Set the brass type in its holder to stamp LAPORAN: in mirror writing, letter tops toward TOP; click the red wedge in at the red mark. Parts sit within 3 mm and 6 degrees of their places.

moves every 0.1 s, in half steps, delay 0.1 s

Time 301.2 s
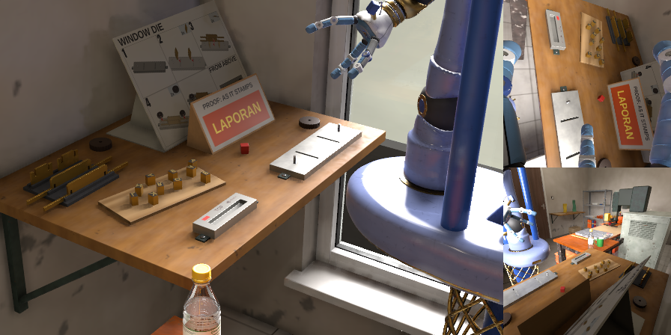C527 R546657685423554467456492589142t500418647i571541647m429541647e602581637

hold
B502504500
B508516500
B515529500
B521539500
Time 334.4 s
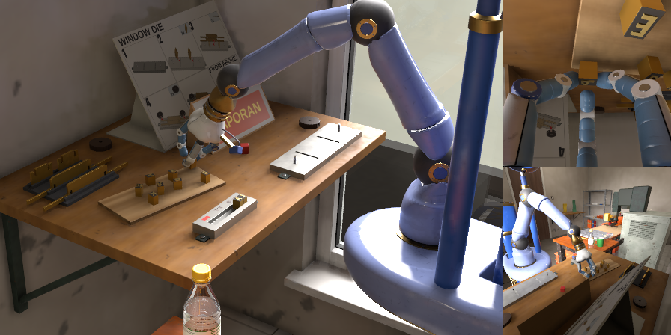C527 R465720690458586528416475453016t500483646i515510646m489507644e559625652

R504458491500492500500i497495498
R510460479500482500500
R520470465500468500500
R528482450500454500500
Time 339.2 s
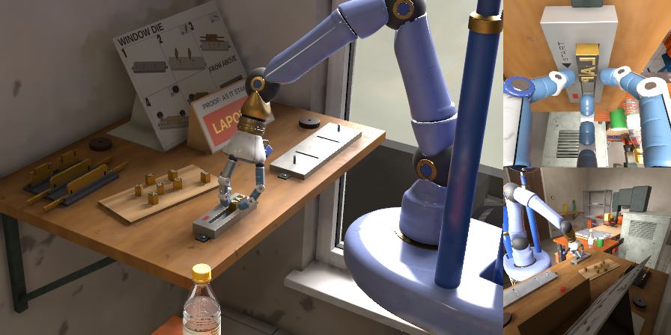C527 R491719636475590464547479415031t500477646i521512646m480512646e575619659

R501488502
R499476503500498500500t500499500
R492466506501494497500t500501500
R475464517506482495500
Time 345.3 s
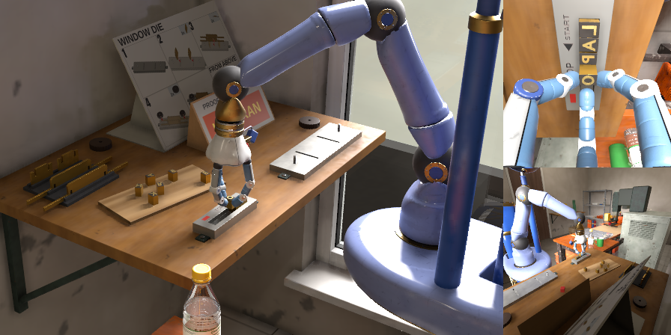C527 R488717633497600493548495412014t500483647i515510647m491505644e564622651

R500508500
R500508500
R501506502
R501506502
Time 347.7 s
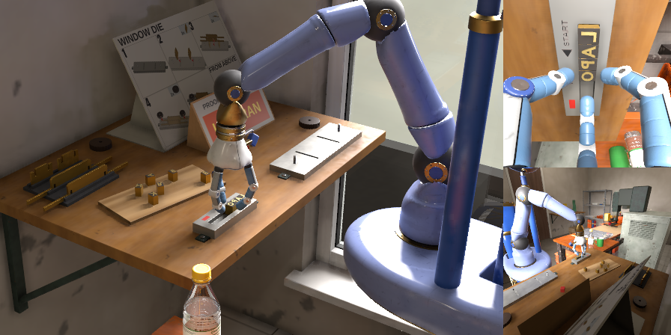C527 R489718633497600493548495412034t500475647i522513647m479512646e564622652

R475462517492514506500
R456468529485524510500
R438476542481536516500
R420486554478546522500
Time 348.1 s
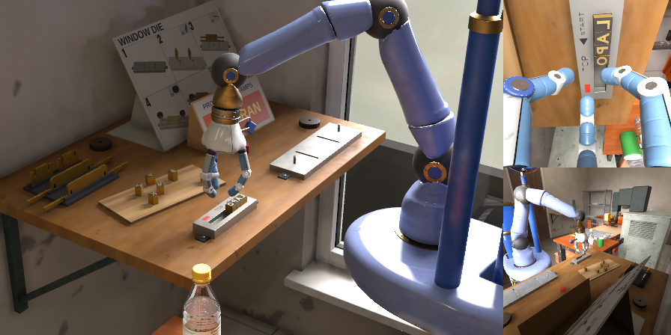C527 R483711637491599487538491408034t500475647i522513647m479512646e565622653

R405496561475552531500
R405506564477554534500
R413514558481552534500e486510516
R430518547487544531500
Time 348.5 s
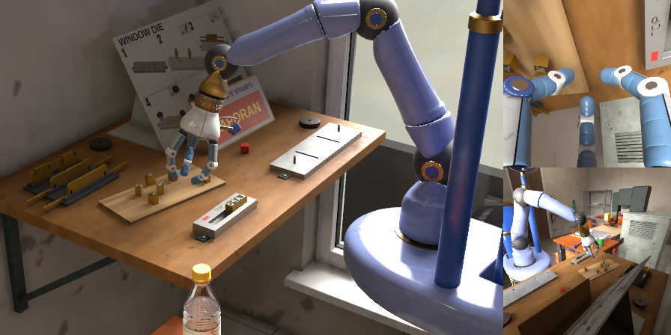C527 R463710649466592478506479402034t500475647i522513647m479512646e562625660

R448520535492532524500
R467518523496520515500
R482514509498510510500
R495508503
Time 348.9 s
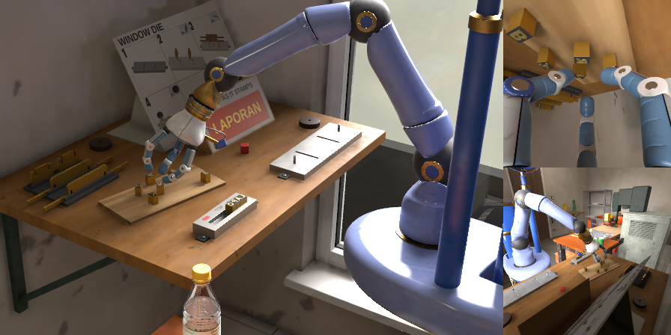C527 R451713657447583483486471405034t500475647i522513647m479512646e558627662

R500502500501502502500
R500500500
R500500500
hold
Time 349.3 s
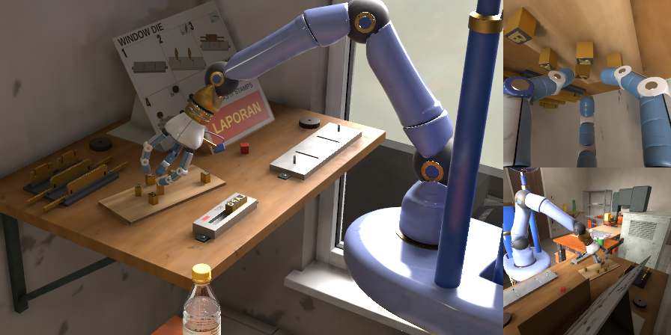C527 R450714658444582484485471405034t500475647i522513647m479512646e558627662

hold
R497506499
R496514500500498500500
R496520502
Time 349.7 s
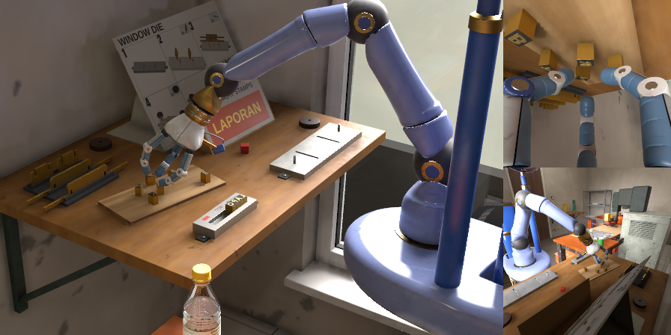C527 R449715658444582484485471405034t500475647i522513647m479512646e558628662

R499522503
R500520500
R500518500
hold
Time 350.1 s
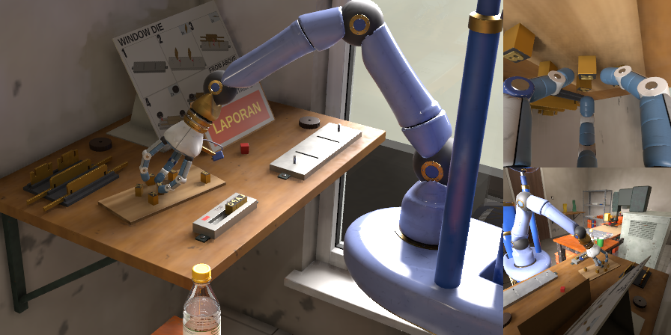C527 R449720658445582484485471405034t500475647i522513647m479512646e556629664

hold
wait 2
Rt500503500i497498500m502499500
Rt500505500i495497500m504498500
Rt500505500
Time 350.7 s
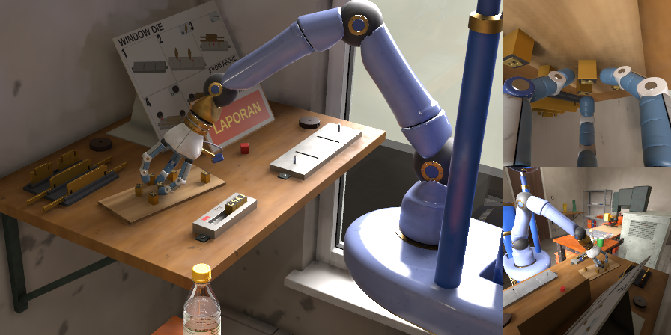C527 R449721658445582484485471405031t500477647i521512647m479512646e555630664

Rt500505500i495497500m504498500
Rt500505500i495497500m504497500
Ri499499500m504497500
Rt500503499i496497498m502499499
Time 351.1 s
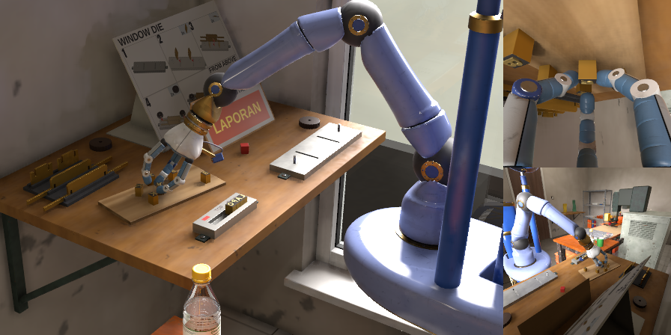C527 R449721658445582484485471405021t500482647i516510648m484509647e555630664

Rt500504497i494495496m504498497
Ri493495496
R500494500t500506498i493494497m504498499
R500486500
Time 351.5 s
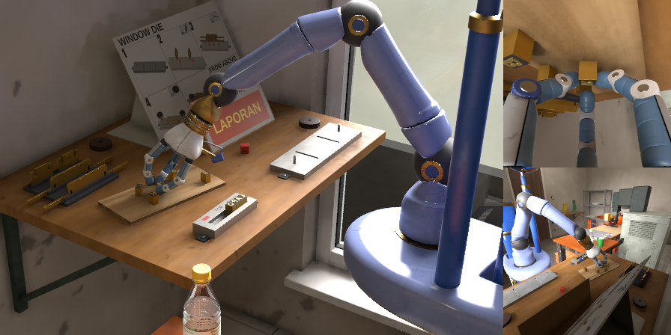C527 R449721658445582484485471405017t500482646i515510646m488507644e555630664

R500476500
R502466499
R504460498500506500500
R508460494500514500500
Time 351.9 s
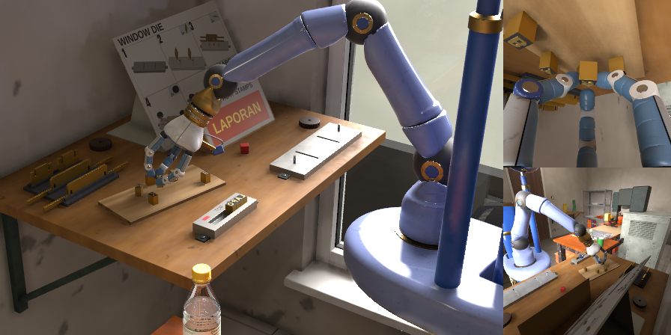C527 R449715658444582484485471405015t500483647i514510647m490506644e557628663

R516470487500526500500
R522480482500540500500
R531490478499556498500i495492497
R536498473501566497500
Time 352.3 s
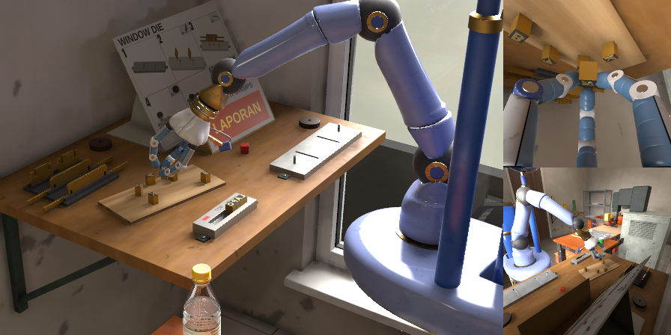C527 R453709655442582497463471412014t500483647i514510647m490506644e562623653

R538500469502570499500
R538498469502574499500
R541498470502578499500
R540498469502582499500e497520410
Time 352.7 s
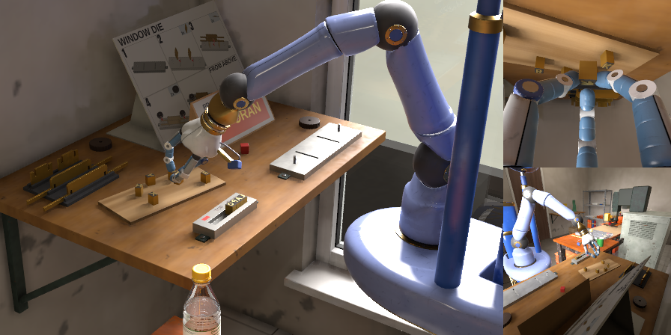C527 R462709650449582526423471443015t500483647i515510647m490506644e567621633

R542498468502584499500
R541500466504584498500
R542500468504584498500
R541502466504584498500
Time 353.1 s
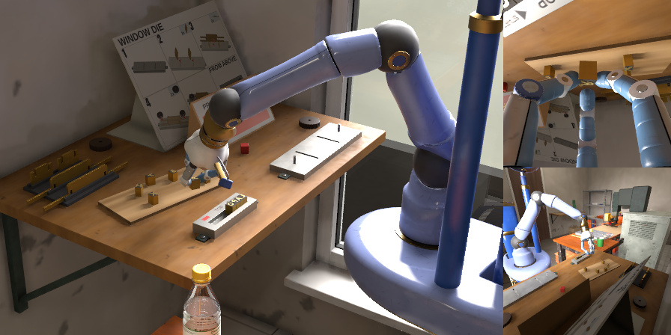C527 R471709643474582551404471498015t500483647i515510647m490506644e565626617

R542502468501584497500
R541502470501584497500
R538504474501578497500
R535510476501570497500
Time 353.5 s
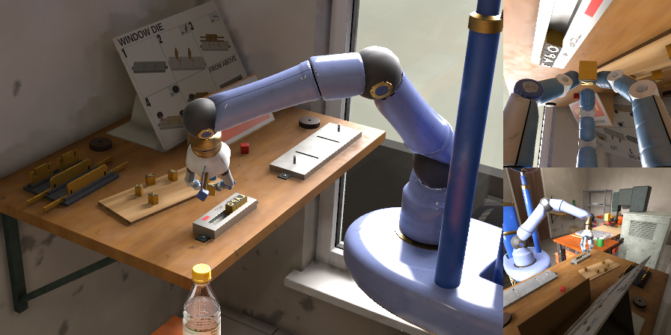C527 R481709637508582557421471554015t500483647i515510647m490506644e556635607

R529516481499558498500
R522518486499544498500
R513514491499528498500
R505510497499514498500
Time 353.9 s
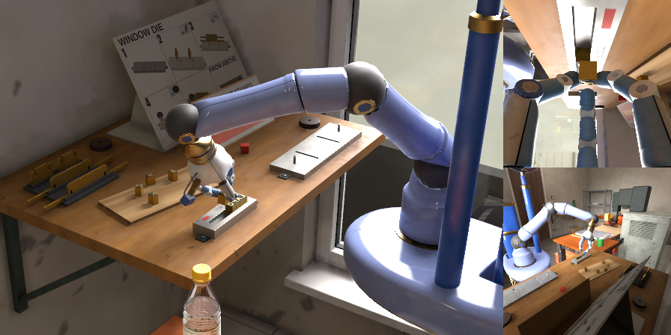C527 R488712632529582550447471579015t500483647i515510647m490506644e549642605

R503506501
R502502499
R502500499500500500500
hold
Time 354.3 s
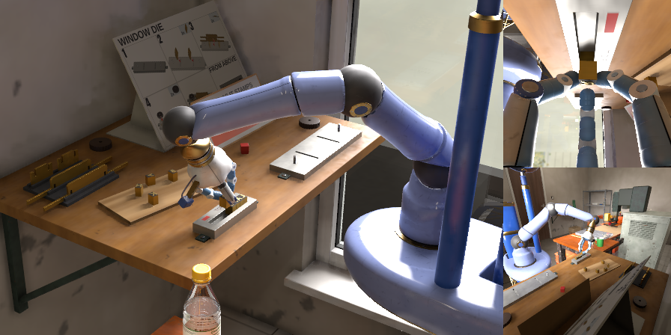C527 R488713632532582548450472582015t500483647i515510647m490506644e548644605

hold
hold
R501502502500496500500
R502506504501492497500
R504506503501492497500
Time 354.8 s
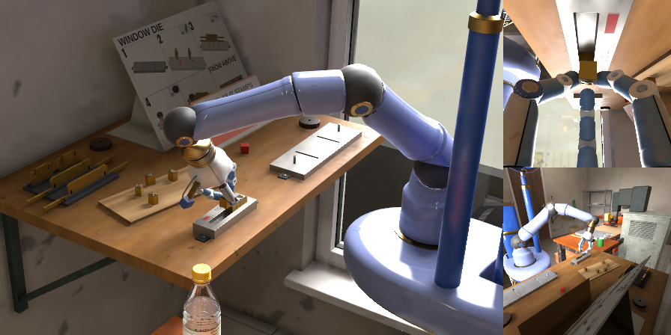C527 R488713632531582549448471580015t500483647i515510647m490506644e548643605

R504508503499492498500
R504510503
R502512504
R501510502
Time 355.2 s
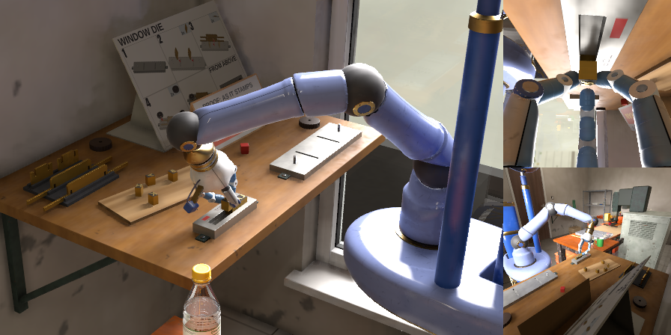C527 R489716633530581550444472578015t500483647i515510647m490506644e549643605

R500508500
R500508500i496492497
R500508500
R503508501
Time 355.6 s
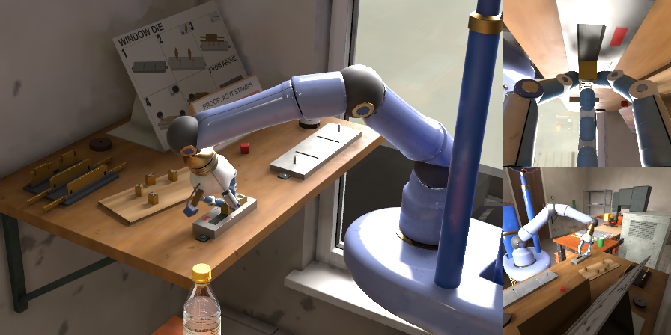C527 R489718633530581550444472578015t500483647i515509647m490506644e549644604

R501510502
R501506502
R501502502
hold
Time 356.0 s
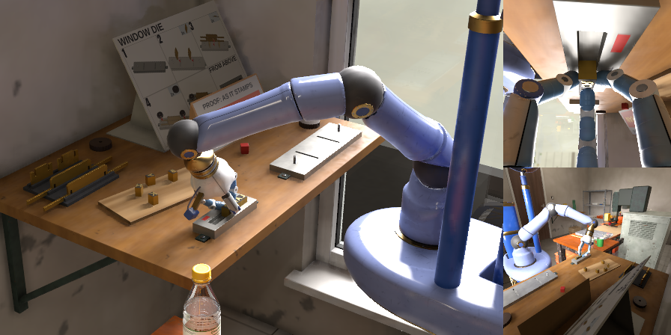C527 R489719633530581550444472578015t500483647i515509647m490506644e548644604

hold
Rt500504498i496495498
Rt500501499i499498499
Rt500499500i501500500
Rt500499500i501500500m499501500
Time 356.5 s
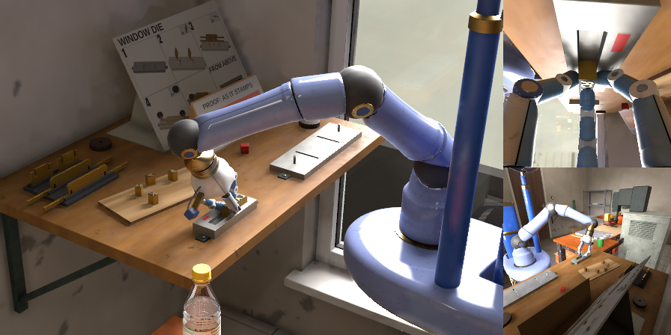C527 R489719634530581550444472578016t500482647i516510647m490506644e548644604

Rt500498500i502501500m498501500
Rt500497500i502501500m497502500
Rt500494500i505502500m494503501
Ri505502500m493504502
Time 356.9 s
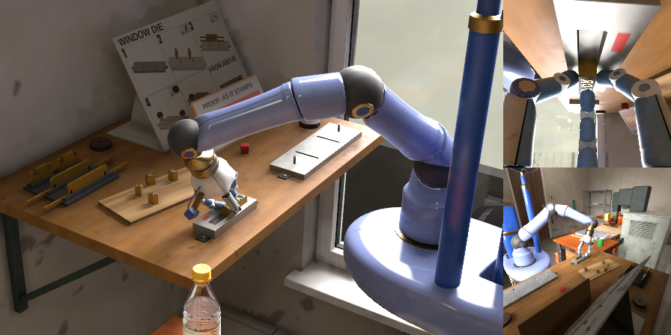C527 R489719634530581550444472578020t500480647i517511647m488507644e548644604

Rt500495500i505502499m494503502
Rm496502501
Rm497501501
R500496500i502500500
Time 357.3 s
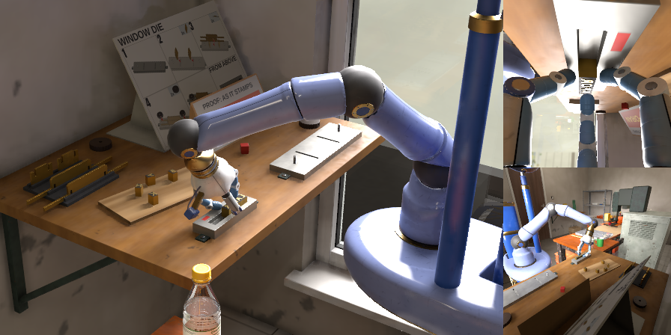C527 R489719634530581550444472578030t500477646i521513646m482511646e548644604

R500488500t500501500i498498499m502499499
R497476504500498500500t500504499i495497499m505497498
R491466509500494500500t500505499
R475462522500486500500t500499501i501501501m498501501e501496506
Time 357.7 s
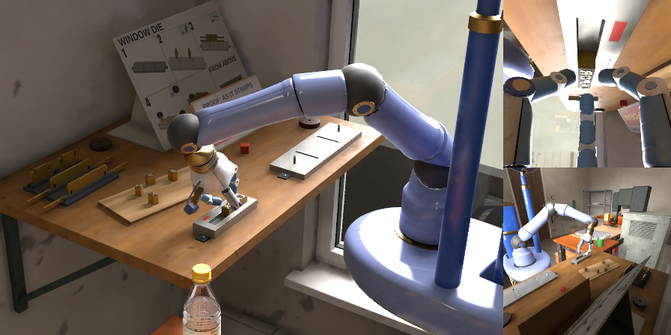C527 R489716634529581550443472578026t500478646i519511645m484509645e549643605

R455466536499474503500t500498501i502501501
R433478554497460504500i502501501m496503501
R414486570495448503500
R400494582495442503500
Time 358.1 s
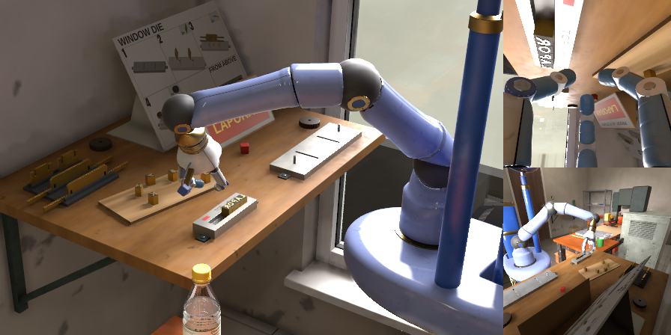C527 R477709643516583554427473563029t500477647i520511646m481511646e548642608

R394500587495438503500
R397506584493438504500
R405510577493442504500
R424514563495454503500
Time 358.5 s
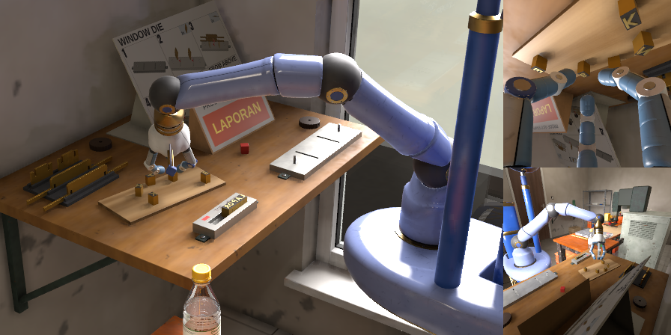C527 R454710661492586551407475527030t500477647i520511646m480512646e540643620

R444518544497466504500
R467516523499480503500
R486512512499490503500
hold
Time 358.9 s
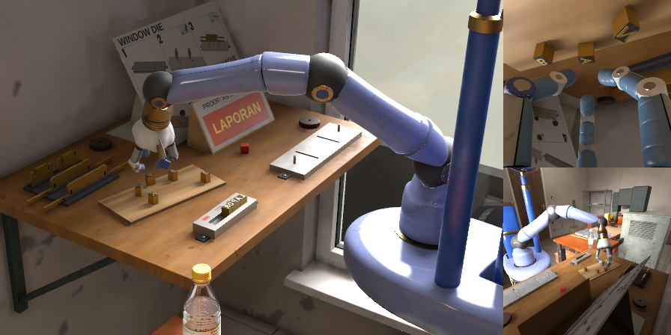C527 R443713670482586547403475507030t500477647i520511646m480512646e535647628

hold
hold
R501508502500498500500
R502516504
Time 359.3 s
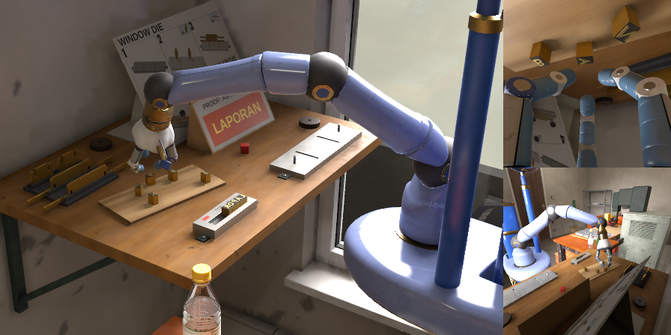C527 R443714670480586547404474506030t500477647i520511646m480512646e535646629

R502522504
R501526502
R501524502
R501518502
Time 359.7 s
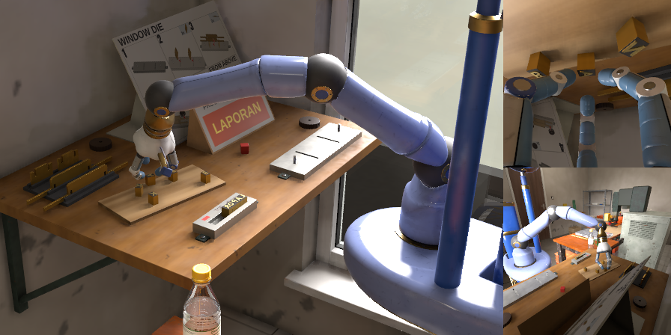C527 R443719671480586546403475506030t500477647i520511646m480512646e535647629

R502510499500498500500
hold
hold
hold
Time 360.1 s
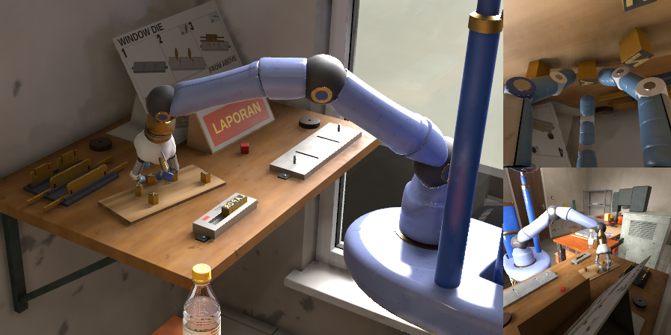C527 R443721671480586546403475505030t500477647i520511646m480512646e534647628

Rt500503500i498499500m501499500
Rt500505500i496498500m503498500
Rt500505500
Rt500505500i496498500m503498500
Rt500501500i500500501m504498500
Rt500501499i499499499m500499500
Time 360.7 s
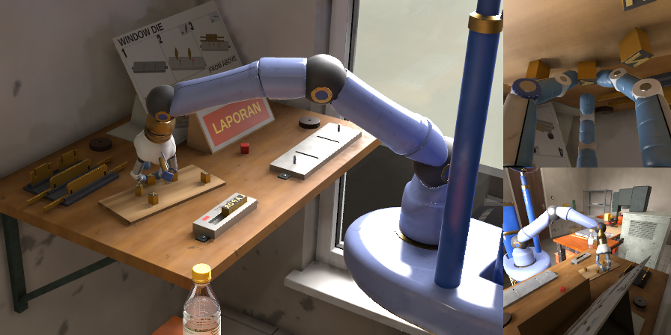C527 R443721671480586546403475505022t500482647i517510647m483510646e534647628

Rt500504498i495496497m503498498
Rt500505498i494496497m503498498
R500498500
R500492500m502499499
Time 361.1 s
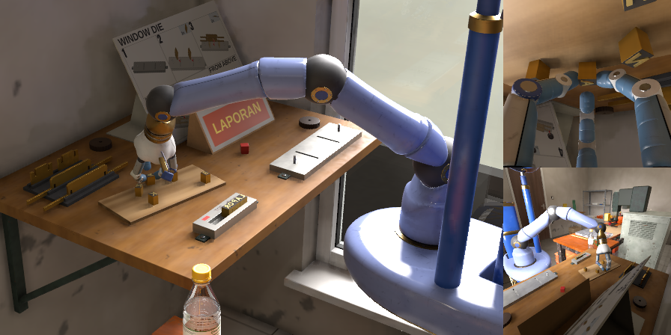C527 R443721671480586546403475505018t500483646i516510646m486508645e534647628

R500486500i496495498
R500474500
R502464499500502500500
R508458494500506500500
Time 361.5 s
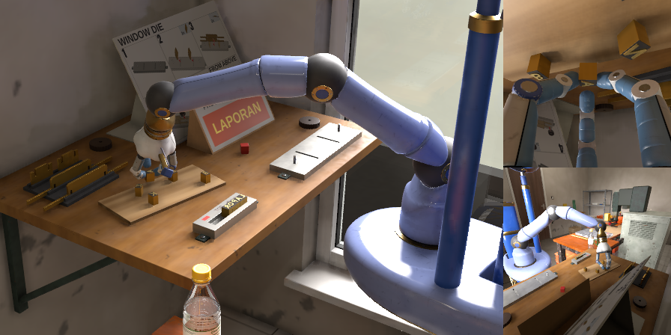C527 R443718671480586546403475505017t500483646i515511646m488507644e535646629

R518460482500514500500
R537470466500528500500
R553480449500540500500e516496456
R570490431502554499500i497494498
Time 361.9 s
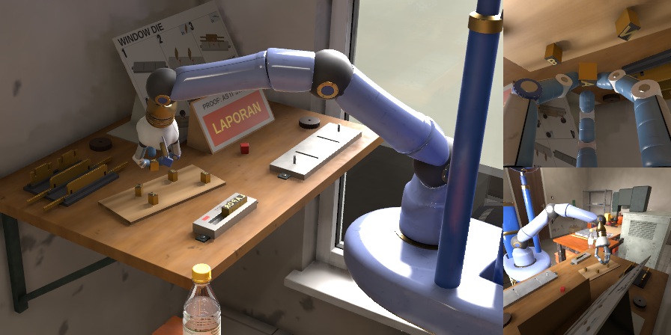C527 R448710667485586548405474516017t500483646i515511646m488507644e538644626

R586498416501566497500
R594500410499572498500
R596502411499572498500
R592506416501568497500
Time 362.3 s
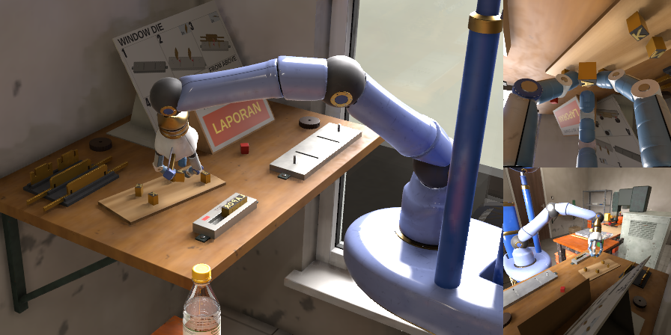C527 R466709650507586550421474556017t500483646i515510646m488507644e542643615

R580510424500562496500
R562514442500550496500
R545516460499536498500
R527514478499522498500
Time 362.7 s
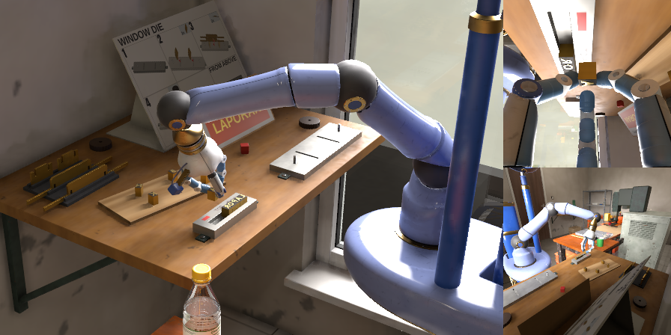C527 R483711633528586542453474584017t500483646i515510646m488507644e546643609

R512508489499510498500
hold
R502502499
hold
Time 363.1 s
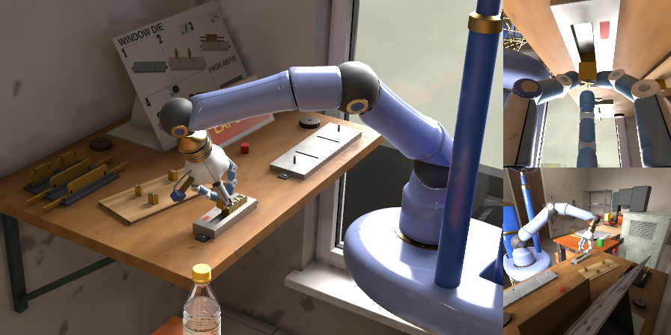C527 R487713630532586539462474589017t500483646i515510646m488507644e547643608

hold
R501502502498496501500
R501506502495490503500
R503508501495490503500
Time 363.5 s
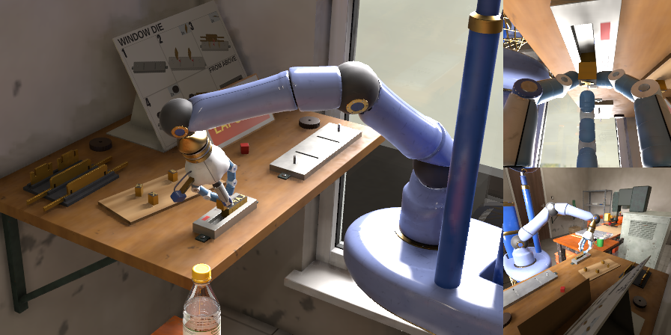C527 R487713630532586539461475588017t500483646i515510646m488507644e547643608

R504508503496492502500
R502510504
R501512502498498501500
R500512500
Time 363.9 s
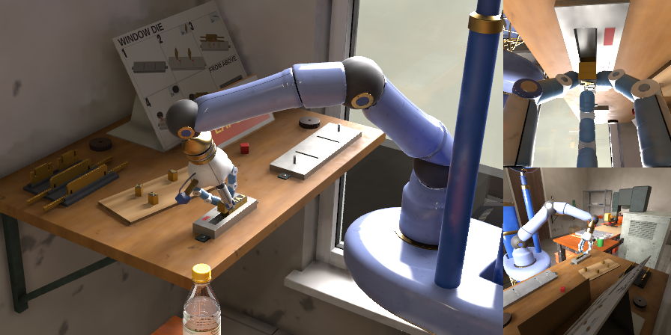C527 R488716630529588538456477587017t500483646i515510646m488507644e549641608

R500508500
R500508500
R500508500
R501506502i497494498
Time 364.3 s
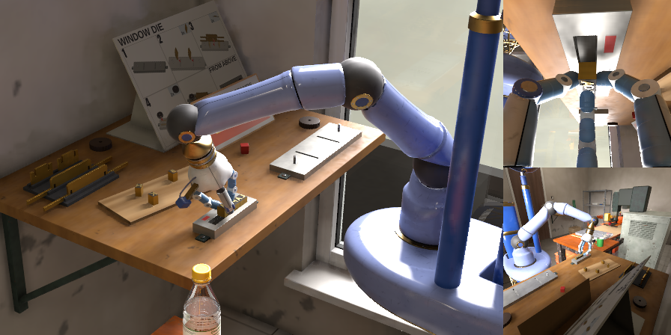C527 R487718630528588538455477587017t500483646i515510646m488507644e549641608

R501506502
R501504502
R501502502
hold
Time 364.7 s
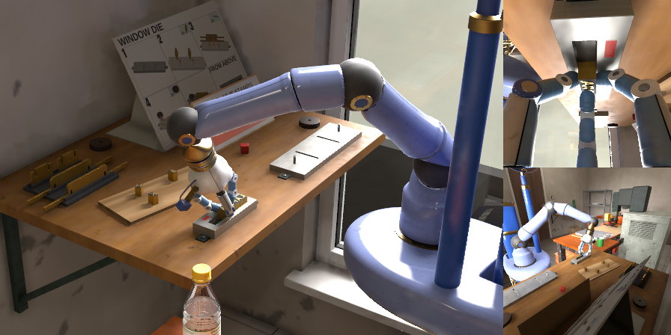C527 R488720631528588538455477587017t500483646i516509647m488507644e548642608

hold
Rt500503499i497496498
Rt500501500i499499500
Rt500499500i501500500m499500500
Rt500498500i501500500m499501500
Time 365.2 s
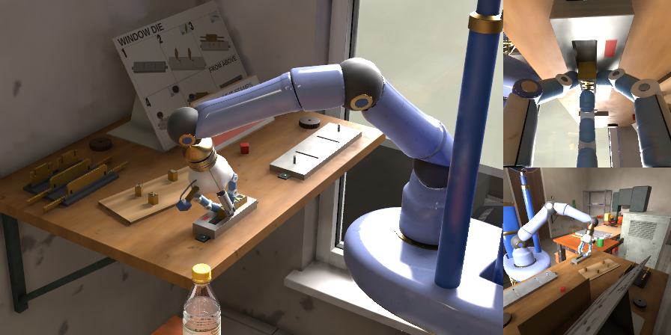C527 R488720631528588538455477587017t500483647i516510647m488507644e548641608

Rt500498500i502501500m498501500
Rt500497500i503501500m497502500
Rt500494500i505502500m495503501
Rt500493500i506502500m495503502
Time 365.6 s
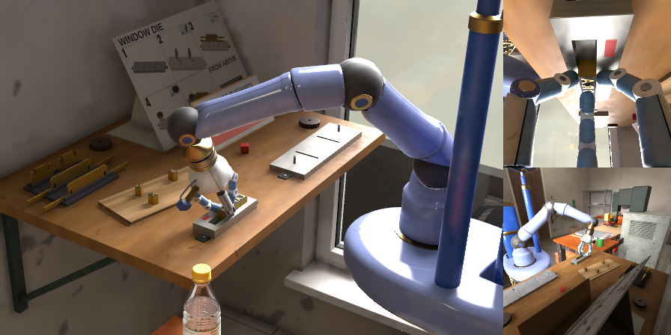C527 R488719631528588538455477587021t500481646i517511647m486508644e548641608

Rt500493500i505502500m495503502
Rt500494501i505502501
Rm497502501
R503496501t500498502i502501501e501502493
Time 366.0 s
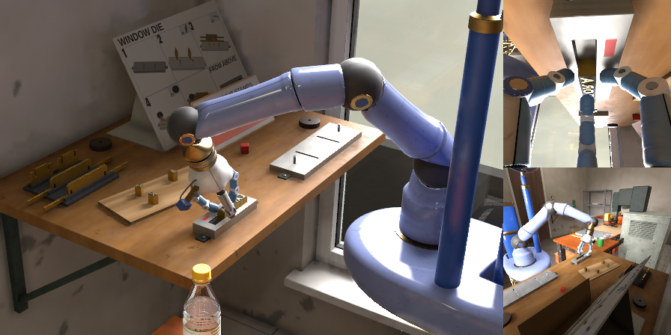C527 R488719631528588538456477587032t500475646i521513646m481511646e548641608

R501490502t500501500i498498499m502498499
R498478501t500504499i494496498m505497498
R495468503500496500500t500502500i499499500m499500500
R488464508500484500500i501501501m497502501
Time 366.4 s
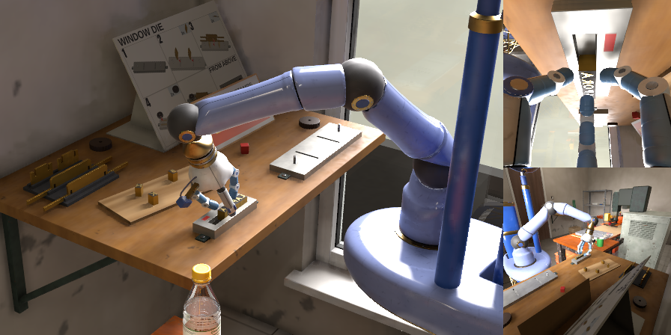C527 R488717631528588538455477587030t500475646i520511646m481511646e549641607

R478464514500470500500
R463474521500452500500
R450484525498438501500
R442492532498428501500
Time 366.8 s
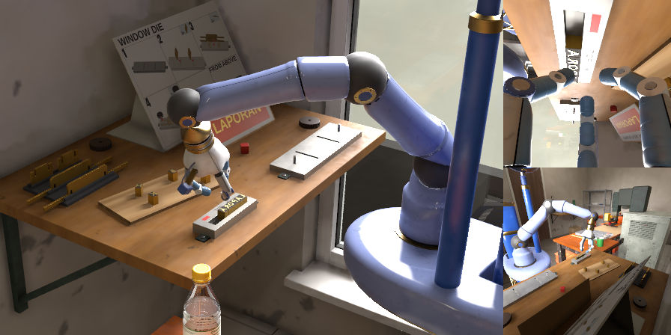C527 R482710634519588543437478575033t500476647i521512646m479512646e550639610

R435498535499420503500
R433500536497414504500
R432498539496414502500
R432498539498414501500
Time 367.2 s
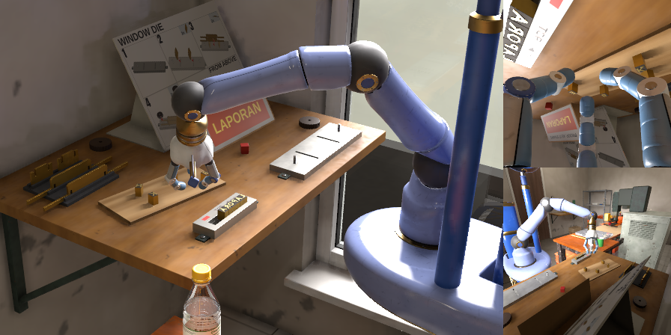C527 R468709641493589545406478528033t500476647i521512647m479512646e552635615

R432500539498414501500
R432500539496414502500
R431502541496416502500
R436506537496422502500
